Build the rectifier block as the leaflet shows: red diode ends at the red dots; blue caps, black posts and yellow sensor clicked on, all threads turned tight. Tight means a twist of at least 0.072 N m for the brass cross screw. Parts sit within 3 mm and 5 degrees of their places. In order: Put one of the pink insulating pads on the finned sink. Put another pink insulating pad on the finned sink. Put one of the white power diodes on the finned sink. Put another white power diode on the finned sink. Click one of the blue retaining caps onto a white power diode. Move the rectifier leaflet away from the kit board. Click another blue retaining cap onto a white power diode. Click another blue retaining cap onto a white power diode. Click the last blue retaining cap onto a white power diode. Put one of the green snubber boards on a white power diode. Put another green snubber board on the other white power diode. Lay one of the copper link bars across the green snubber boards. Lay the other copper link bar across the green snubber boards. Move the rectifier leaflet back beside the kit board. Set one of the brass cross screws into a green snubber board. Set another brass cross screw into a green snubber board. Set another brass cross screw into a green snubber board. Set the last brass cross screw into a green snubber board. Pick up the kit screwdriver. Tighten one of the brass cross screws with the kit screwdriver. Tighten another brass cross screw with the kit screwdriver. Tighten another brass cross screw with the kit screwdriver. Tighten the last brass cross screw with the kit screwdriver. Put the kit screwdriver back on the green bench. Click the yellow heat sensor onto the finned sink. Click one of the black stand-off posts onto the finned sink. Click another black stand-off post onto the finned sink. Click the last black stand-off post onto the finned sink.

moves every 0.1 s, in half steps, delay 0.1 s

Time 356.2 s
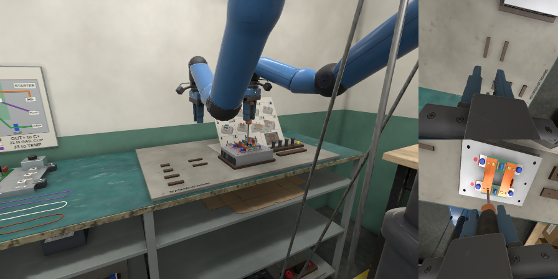C517 R544545473500600500569500572030e592503411 L489547477498600508543508410024e512519402

R500502500500518500500
R500502500500514500500
R500502500500510500500
R500502500500508500500
R500502500500506500500
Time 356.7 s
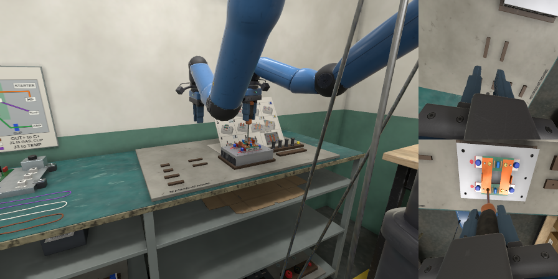C517 R544545473500600500578500562030e592503411 L489547477498600508543508410024e512519402

R500502500500506500500
R500502500500506500500
R500500500500500500500
hold
hold
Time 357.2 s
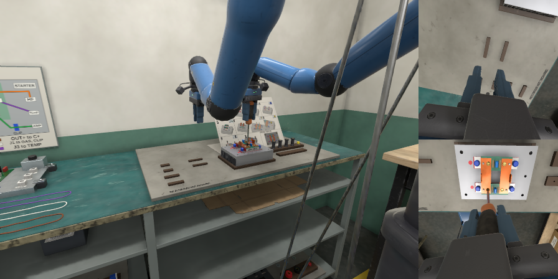C517 R544545473500600500581500559030e592503411 L489547477498600508543508410024e512519402

hold
hold
R500494500500490500500
R500488500500482500500
R500480500500484500500
R503476501500490500500
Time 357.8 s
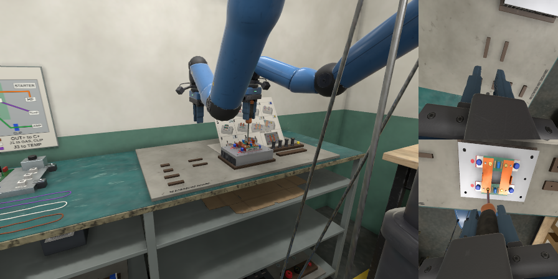C517 R544544473500600500576500565030e592503411 L489547477498600508543508410024e512519402

R509478505500494500500
R515484508500494500500
R525492515500494500500
R531498519500494500500
R528500518500494500500
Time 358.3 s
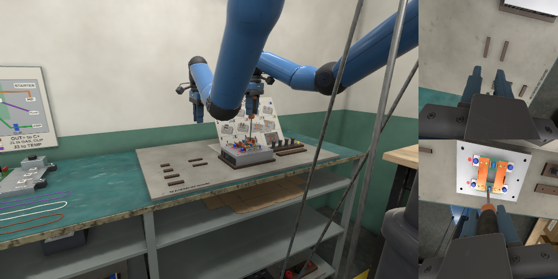C517 R548539476500600500571500571030e593502413 L489547477498600508543508410024e512519402

R521500512502494499500
R512508506502494499500
R502514499500494500500
R499510498
hold
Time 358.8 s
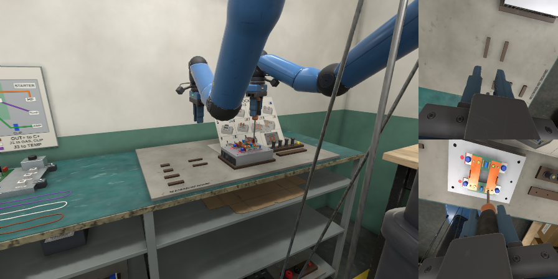C517 R552541478500600500567500574030e596503414 L489547477498600508543508410024e512519402

hold
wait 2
R503502496499504498500
R505506491499506498500
R504510494
R501510497
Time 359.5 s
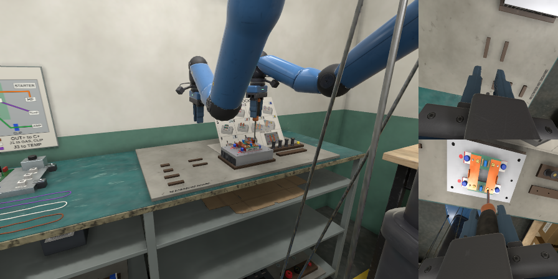C517 R553542477501600500568500573030e596504413 L489547477498600508543508410024e512519402

R502510499
R502510499500502500500
R500506500500510500500
R500502500500518500500
R500502500500522500500
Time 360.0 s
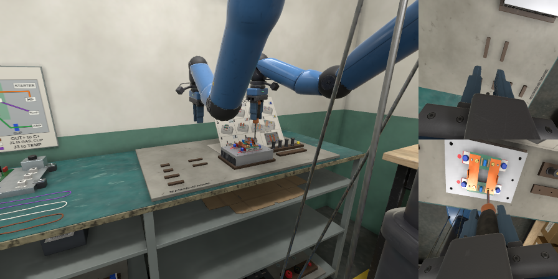C517 R553545477500600500571500570030e596504413 L489547477498600508543508410024e512519402

R500502500500522500500
R500502500500522500500
R500502500500524500500
R500502500500524500500
R500500500500500500500
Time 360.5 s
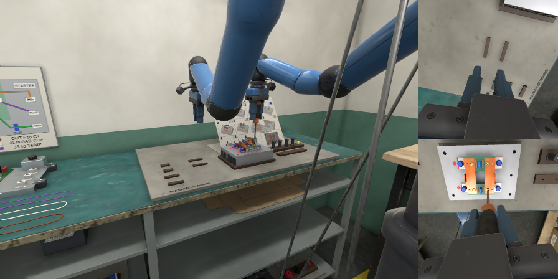C517 R553545477500600500584500554030e596504413 L489547477498600508543508410024e512519402

hold
hold
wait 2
R500498500500498500500
R500494500500490500500
R501488497501484502500
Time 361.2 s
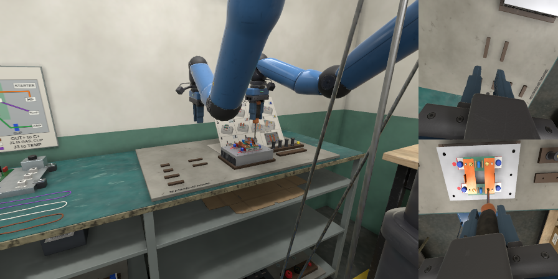C517 R553545477500600500584500555030e596504413 L489547477498600508543508410024e512519402

R501480497501492502500
R500478500500504500500
R492478517500510500500
R486484531500512500500
R477490549500512500500
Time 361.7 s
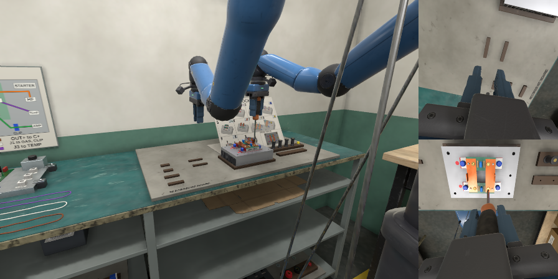C517 R552540478500600500582500557030e596502414 L489547477498600508543508410024e512519402

R471496560500510500500
R476498556502510499500
R482498542503512501500
R492506520501512502500
R497512504500510500500
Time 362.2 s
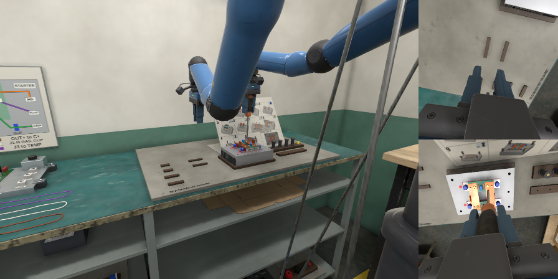C517 R546539492500600500588500548030e590484425 L489547477498600508543508410024e512519402

R502510499
hold
hold
hold
hold
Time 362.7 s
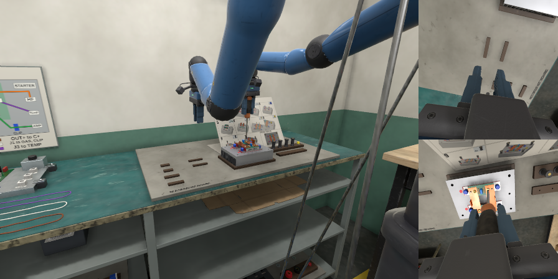C517 R546541492500600500590500544030e589482426 L489547477498600508543508410024e512519402

R500500496501468502500
R502502490501436502500
R503504492500426500500
R501504497500432500500
R500508500500458500500
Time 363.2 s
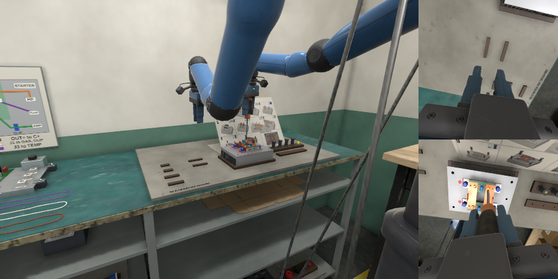C517 R546542491500600500567500574030e590485424 L489547477498600508543508410024e512519402

R500510500
R500510500502498499500
R500508500
hold
R500504500
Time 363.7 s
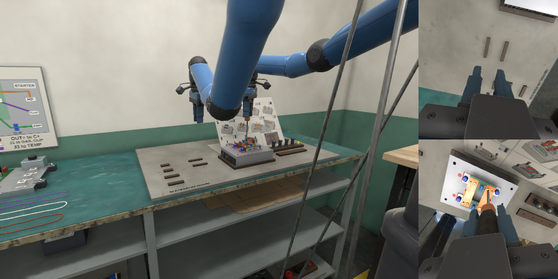C517 R546544491500600500552500586030e590484424 L489547477498600508543508410024e512519402

hold
hold
R500502500500510500500
R500502500500520500500
R500502500501522502500
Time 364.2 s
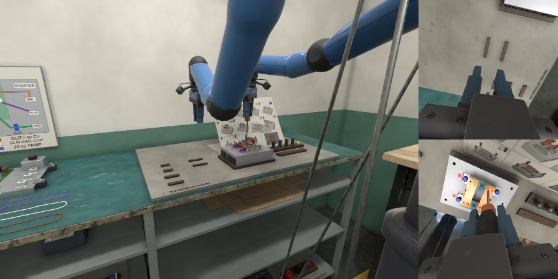C517 R546545491500600500554500584030e590485424 L489547477498600508543508410024e512519402

R500502500501522502500
R500502500500522500500
R500502500500524500500
R500502500500524500500
R500502500500524500500
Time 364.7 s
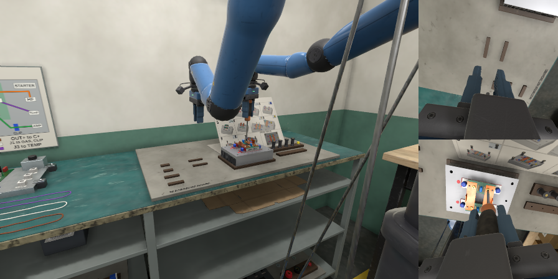C517 R546545491500600500571500570030e590485424 L489547477498600508543508410024e512519402

R500502500500524500500
R500502500501524502500
R500500500500500500500
hold
hold
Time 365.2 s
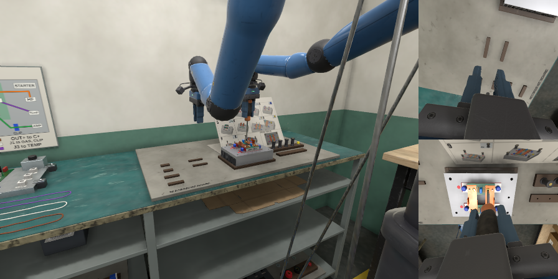C517 R546545491500600500580500560030e590485424 L489547477498600508543508410024e512519402

hold
hold
R500498500500498500500
R500494500500490500500
R501488502501484502500
R502480499
